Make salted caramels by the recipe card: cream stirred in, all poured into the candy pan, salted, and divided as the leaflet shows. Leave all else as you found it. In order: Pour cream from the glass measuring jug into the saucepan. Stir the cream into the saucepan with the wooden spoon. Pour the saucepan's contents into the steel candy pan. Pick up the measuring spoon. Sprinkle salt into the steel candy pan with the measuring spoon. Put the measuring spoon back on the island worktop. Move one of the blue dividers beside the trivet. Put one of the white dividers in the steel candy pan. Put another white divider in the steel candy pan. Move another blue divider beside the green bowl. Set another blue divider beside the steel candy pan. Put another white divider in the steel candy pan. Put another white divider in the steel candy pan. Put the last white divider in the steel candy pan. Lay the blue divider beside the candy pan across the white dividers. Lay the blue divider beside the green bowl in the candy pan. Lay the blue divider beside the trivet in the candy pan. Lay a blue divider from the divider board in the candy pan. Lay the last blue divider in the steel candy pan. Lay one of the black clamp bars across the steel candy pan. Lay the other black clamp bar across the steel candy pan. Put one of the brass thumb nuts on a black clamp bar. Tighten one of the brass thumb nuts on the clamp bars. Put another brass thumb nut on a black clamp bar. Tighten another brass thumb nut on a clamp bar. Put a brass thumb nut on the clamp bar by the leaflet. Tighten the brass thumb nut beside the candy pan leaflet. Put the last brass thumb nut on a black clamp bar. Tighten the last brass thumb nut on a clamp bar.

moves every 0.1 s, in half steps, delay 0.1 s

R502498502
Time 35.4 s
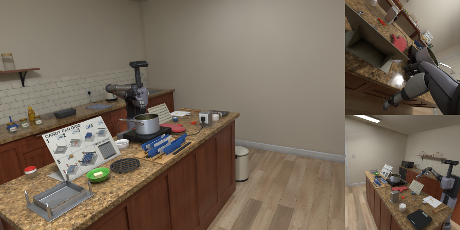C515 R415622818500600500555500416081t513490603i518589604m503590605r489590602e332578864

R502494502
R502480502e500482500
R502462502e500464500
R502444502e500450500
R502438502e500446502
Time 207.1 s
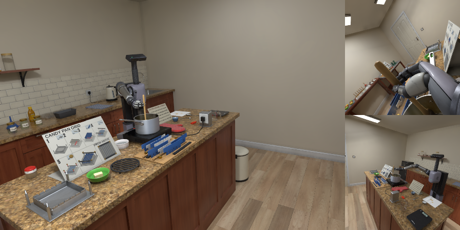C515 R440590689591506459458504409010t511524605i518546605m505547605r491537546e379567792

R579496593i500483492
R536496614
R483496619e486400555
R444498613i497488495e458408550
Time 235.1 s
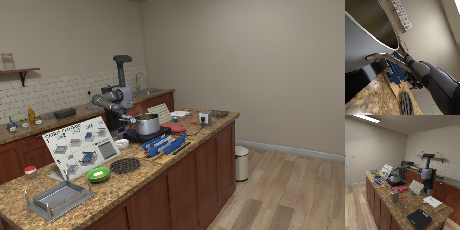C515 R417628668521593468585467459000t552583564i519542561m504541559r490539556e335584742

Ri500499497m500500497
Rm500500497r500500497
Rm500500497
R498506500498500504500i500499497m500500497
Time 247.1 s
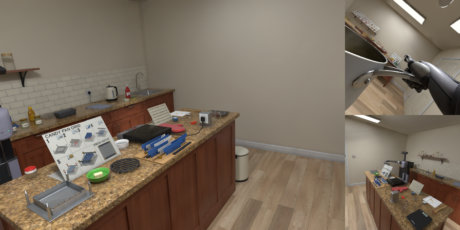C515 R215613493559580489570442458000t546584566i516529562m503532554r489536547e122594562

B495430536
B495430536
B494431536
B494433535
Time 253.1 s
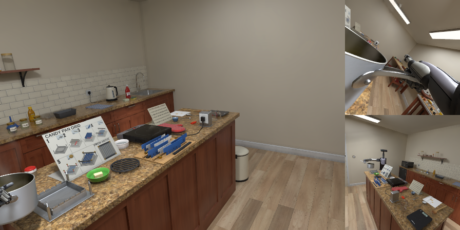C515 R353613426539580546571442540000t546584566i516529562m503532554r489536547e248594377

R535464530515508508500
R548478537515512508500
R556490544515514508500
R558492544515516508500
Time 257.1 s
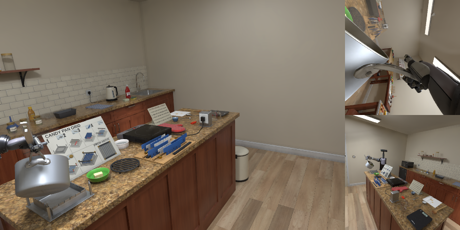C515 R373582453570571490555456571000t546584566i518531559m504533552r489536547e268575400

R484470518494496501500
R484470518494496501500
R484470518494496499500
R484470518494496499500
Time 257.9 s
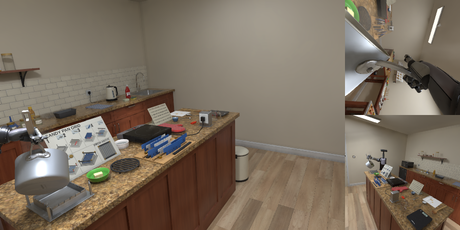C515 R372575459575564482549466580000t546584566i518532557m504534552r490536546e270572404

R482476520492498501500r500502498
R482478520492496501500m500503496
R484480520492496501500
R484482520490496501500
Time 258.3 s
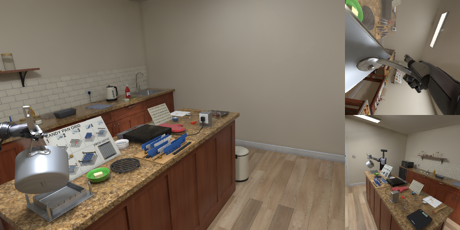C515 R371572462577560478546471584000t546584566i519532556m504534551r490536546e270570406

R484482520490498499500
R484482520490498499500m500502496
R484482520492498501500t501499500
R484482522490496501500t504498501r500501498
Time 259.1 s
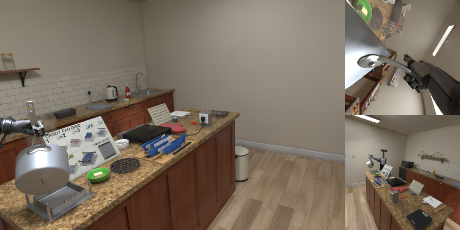C515 R369570469582550471541484590000t549583566i519533555m504534550r490536546e271567410

R484490522488498501500
R484490522488500501500
R482492522488500501500
R481492524486500501500
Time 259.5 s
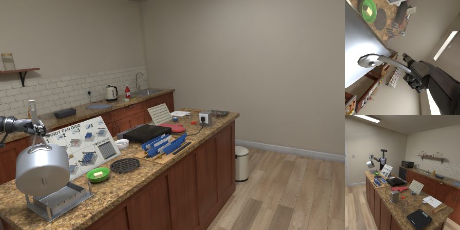C515 R368570473583546468540490591000t552582567i519533555m504534550r490536546e271565412

R481492524486498501500
R483492524486498501500
R484490522486498499500i500502495
R484490522486500499500
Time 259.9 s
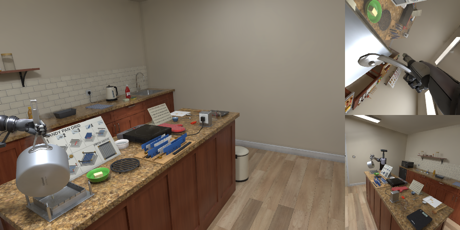C515 R366570477585540465539498592000t552582566i519533555m504534550r490536546e272563415

R484492522484500498500
R484492522484500500500
R484492522484498500500e506502519
R483492524486498501500e504500519
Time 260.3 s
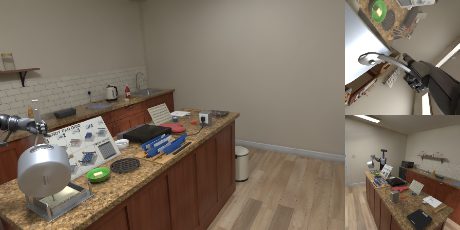C515 R365570480586534461539505592000t552582566i519533554m504534550r490536546e272562418

R484494522484498498500i500502496e504498519
R484496522484500498500m500502496e502492522
R483496524484500498500e502492522
R483496526484500498500i500501496e499490524
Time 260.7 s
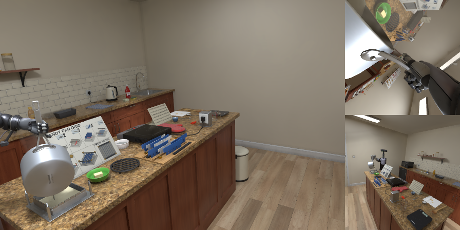C515 R364571484587528460538513591000t553581566i519533552m504534550r490536546e273562421

R483498528484500498500e499492524
R483500528484500496500t501499501e501494526
R483502526484500496500e501494524
R483504526482500496500e501494526
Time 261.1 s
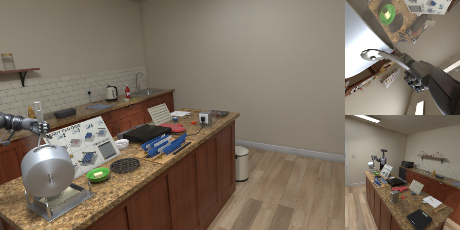C515 R363572489588522457539520590000t553581566i519533552m505534550r490536546e274561426

R483502526482500496500e501494526
R483502528482500498500e499494528
R485502527482500498500e501496530
R485502527482500496500r499502497e499496528
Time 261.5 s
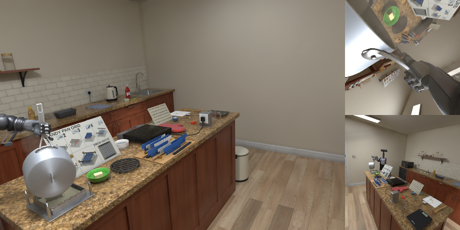C515 R361573494588515456539527588000t554581566i519533552m505534550r490535547e274560430

R485502527482500496500e499496528
R483502526482500496500e499496528
R483504526482500496500e499496530
R483504526480500496500e499498530
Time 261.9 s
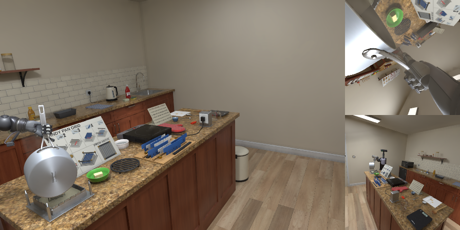C515 R360575499589509455540533585000t554582565i519533552m505534550r490535547e274560435

R485502527480500496500e499498532
R485502527480500496500e499498532
R485504527481500494500e497498532
R485506527481500494500
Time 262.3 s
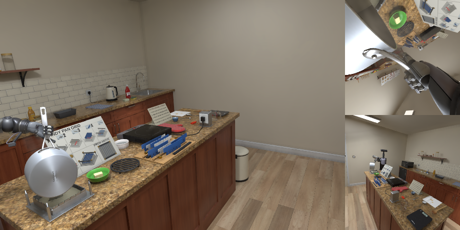C515 R358577504589502455541540582000t554582565i519533552m505534550r490535547e274559440

R485506529481500494500
R485504529480500496500
R485504529480500496500
R485502527480498496500
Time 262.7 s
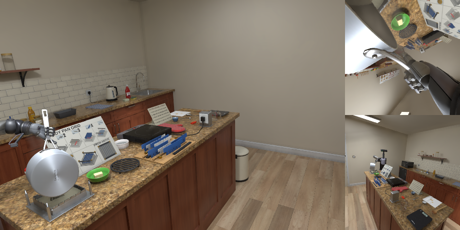C515 R357579509589495455543546578000t553582565i519533552m505533550r490534547e274560446

R486500517484500496500
hold
hold
hold
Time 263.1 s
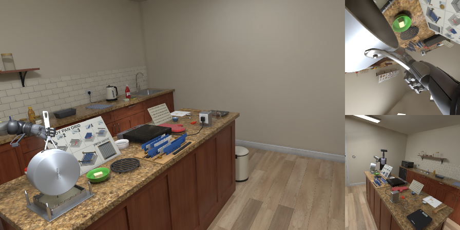C515 R355581512589490455543550575000t553583564i519533552m505533550r490534547e273560450

R494492499
R494492501492498497500
R491496511488498497500
R488502519485500494500
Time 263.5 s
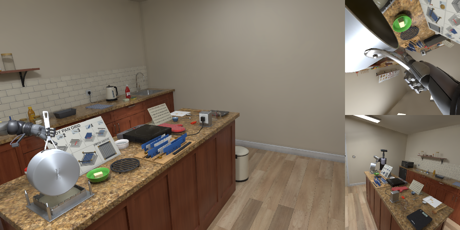C515 R355581512589490455543550575000t553583564i519533552m505533550r490534547e273560450

R485504525481500494500
R485506527479500494500
R485504527479500494500
R485504527481500494500
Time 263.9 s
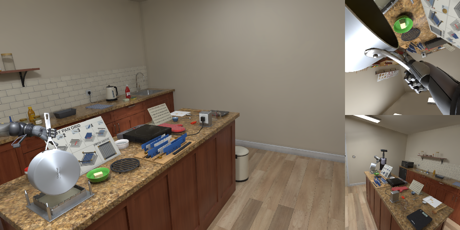C515 R354582516589484457544554571000t553583564i519533552m505533550r490534547e272561454

R485504527481500494500
R487502525481500494500
R488500517482500496500
R491496507
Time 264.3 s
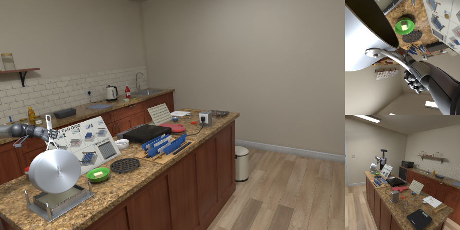C515 R353584521588478458546558567000t553583563i519533552m505533551r490534547e271562460

hold
hold
hold
hold
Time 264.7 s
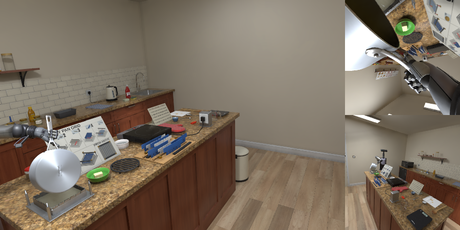C515 R352585522588477459546560565000t553584563i519533552m505533551r490534547e271562461

R494492499492500497500
hold
hold
hold
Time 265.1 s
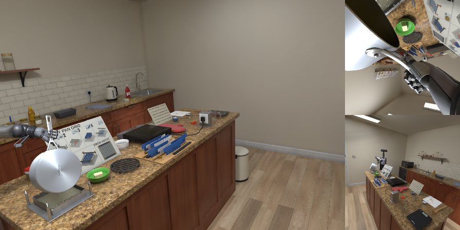C515 R352585522588477459546560565000t553584563i519533552m505533551r490534547e271563461

hold
hold
hold
hold
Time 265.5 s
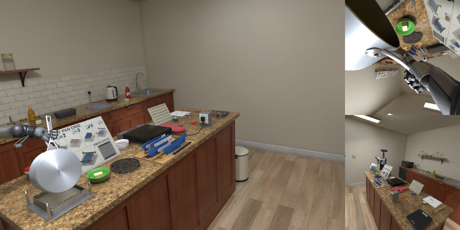C515 R352585522588477459546560565000t553584563i519533552m505533551r490534547e271563461

hold
hold
hold
hold
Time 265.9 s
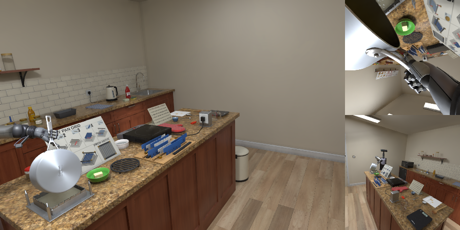C515 R352585522588477459546560565000t553584563i519533552m505533551r490534547e271563461

hold
hold
hold
hold
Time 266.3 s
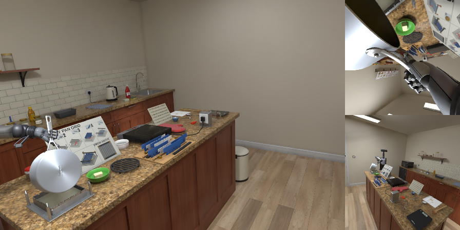C515 R352585522588477459546560565000t553584563i519533552m505533551r490534547e271563461

R496492500
R498492498
hold
hold
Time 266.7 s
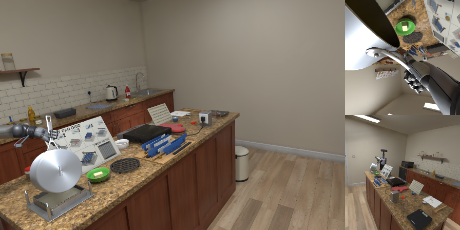C515 R352585522588477459546560565000t553584563i519533552m505533551r490534547e271563462

hold
hold
hold
R501476476504500502500e509498471
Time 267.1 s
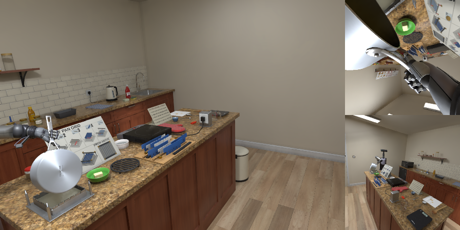C515 R353585522588477459546560565000t553584563i519533552m505533551r490534547e271563461

R509460451517500506500e512486443
R515446431525500509500
R516444427529500509500
R513448431529500509500
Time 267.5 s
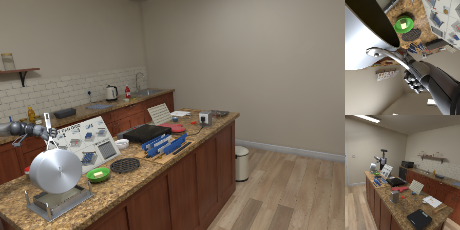C515 R355581515589485456544554572000t553584563i519533552m505533551r490533547e273561453

R511452437529502509500
R511458439529502509500
R511462439531502509500
R513468437533502512500
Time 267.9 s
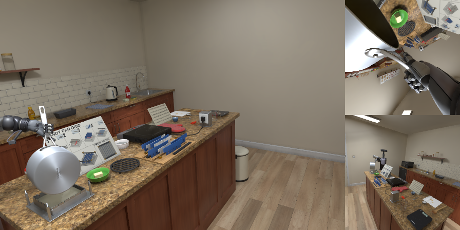C515 R358574503589501454542540582000t554583564i519533552m505534550r490534547e273558440

R513470439533502512500e501514438
R510474441533500512500e502518440
R510474441533500510500e498516441
R510474441535502510500
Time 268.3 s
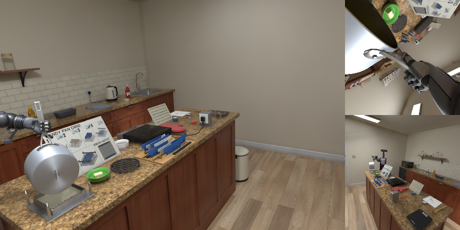C515 R362570492588518455540524588000t554582565i519533552m505534550r490535546e274560429

R510474441535502510500
R510472441535502512500r500503497
R508474441537502512500
R509474439537502512500
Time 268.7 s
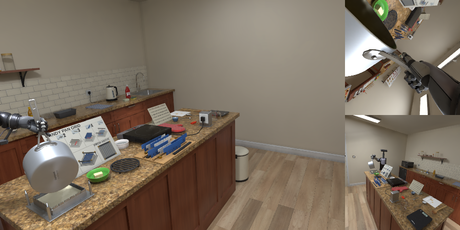C515 R365568481586533460540506591000t555581566i519533551m505534550r490535546e273562420

R509478439539502512500
R510484443539502512500
R508494445539502514500
R508506447539502514500r500502497
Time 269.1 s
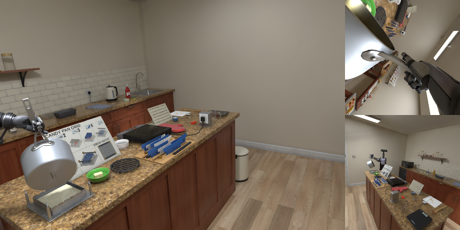C515 R368566470583547468541488590000t555580566i519532551m505533549r490535545e271564412

R507516449539502514500m500503496
R507522449539504514500
R505524450541504514500
R505524450543504515500
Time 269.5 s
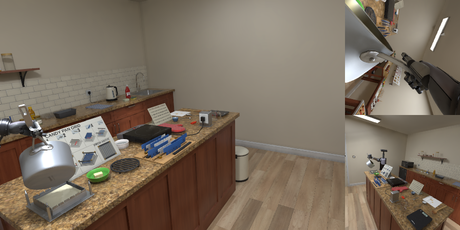C515 R371570461578559478544472585000t555580567i519532551m505533549r490535544e270569406

R505524454543504515500m500503496
R502528458543504515500
R502530464543504515500
R501534470543502515500
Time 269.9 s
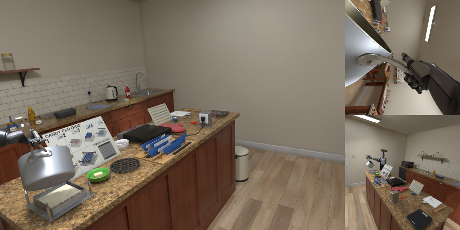C515 R374577453573568491549457576000t554580567i519530551m504533549r490535544e269574401

R499534474545502515500t497502500
R498536478545502515500t496502499
R498536478545504513500
R498538478545504513500
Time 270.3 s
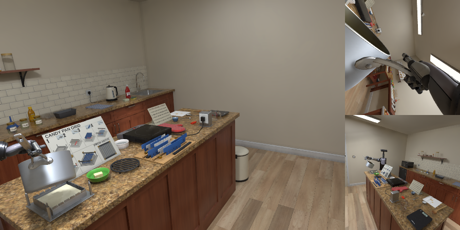C515 R375585448568573506553445564000t552582567i518529552m504532550r489535544e267579397

R496538479545502513500t497501499
R496538479545502515500t496501499
R496536479545502515500
R496536477547504515500t498501500
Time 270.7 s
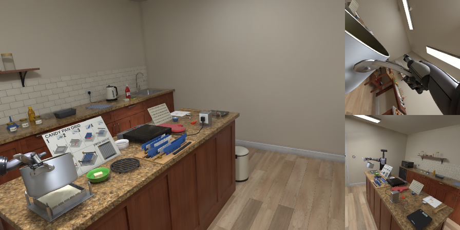C515 R377594444564574522558435550000t548583565i518529553m504532550r489534544e267583395

R491538473547502515500
R470534461543500513500
R445528446537496512500
R420512439527490509500
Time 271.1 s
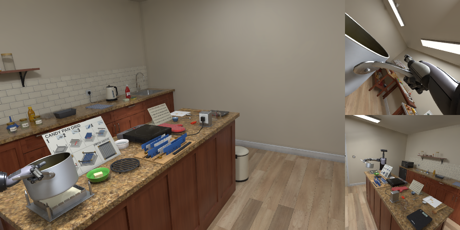C515 R376603440559572537563430534000t546584565i517528553m503531551r489534544e265589392

R406500438517486506500
R404494441514484503500
R411496446512486505500
R436496463512490505500
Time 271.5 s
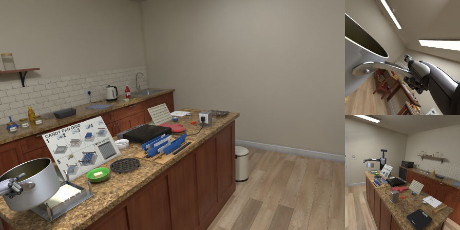C515 R362607428556570545562429534000t546584565i517528553m503531551r489534544e252592381

R460494480511494507500e472498481
Re491496493
hold
hold
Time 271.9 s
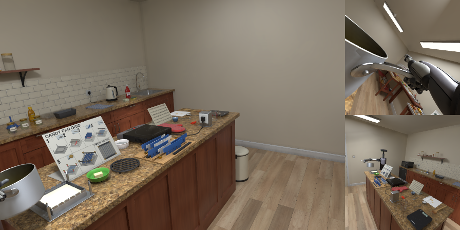C515 R354608423554570547560429536000t546584565i517528553m503531551r489534545e245592376

hold
R492488501513498507500
hold
hold
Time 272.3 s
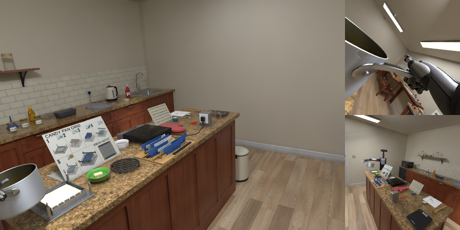C515 R354608423553570548561429536000t546584565i517528553m503531551r489534545e245592376

hold
hold
hold
R494492501
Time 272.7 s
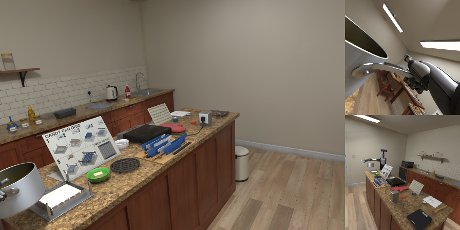C515 R354608423553570549561429536000t546584565i517527553m503531551r489534545e246592376

hold
hold
R494490501
hold
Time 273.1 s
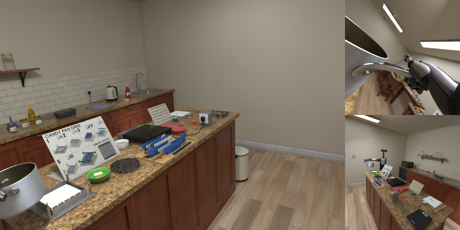C515 R355608423553570549561429535000t546584565i517527553m503531551r489534545e246592376

hold
hold
B499503499
B496511494
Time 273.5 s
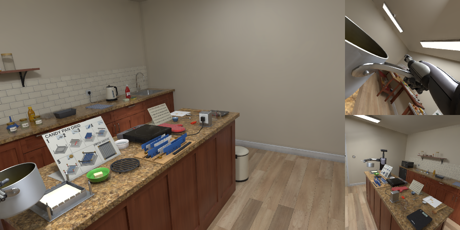C515 R355608424553570549561429535000t546584565i517527553m503531551r489534545e246592376

B492522488
B488533482
B485543477
B482552473
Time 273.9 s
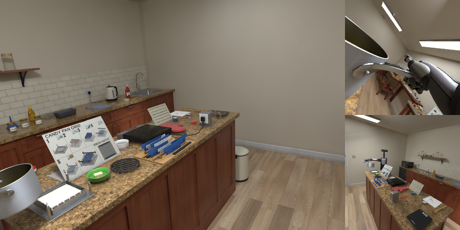C515 R347608423554570547562429533000t546584565i517527554m503531551r489534545e235592379

B480557470
B479560468
B480561467
B480559468
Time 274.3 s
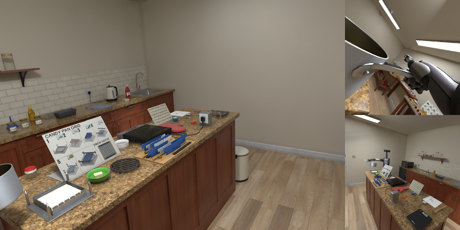C515 R322608424558569542564429528000t546584565i517527553m503531551r489534545e208592390

B481555470
B483549474
R498494500512502505500 B486541478
B490530484
